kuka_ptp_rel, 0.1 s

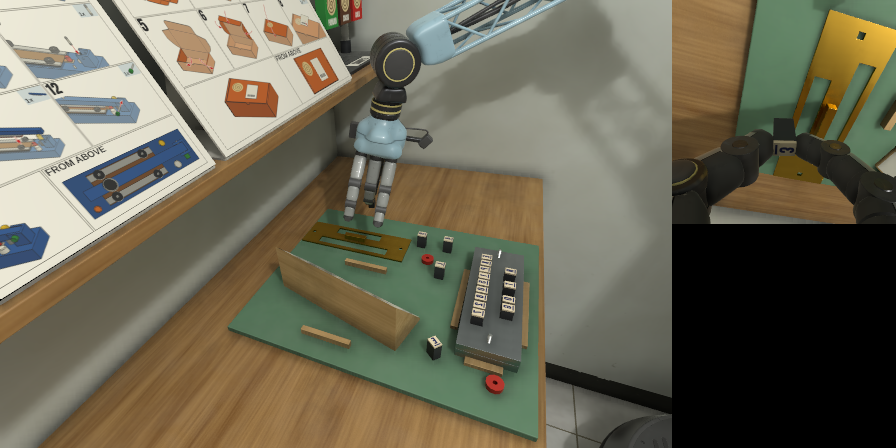R joints 35 72 59 71 -64 58 -74, 934 -79 112, 17 4 -98, -19 98 1, 13, tips 0 -19 176, 30 103 174, 0 17 178, -30 106 171. Torso joints 626. Camera 696 589 511, 37 -74 -56, -91 -40 -8

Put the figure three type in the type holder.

PTP_REL {A1 -0.81, A2 -1.84, A3 -1.44, A4 2.95, A5 -0.63, A6 0.10, A7 8.52}
GRIP(0.0)
SET_ring({ring_x 0.0, ring_y -2.1, ring_z 0.4})
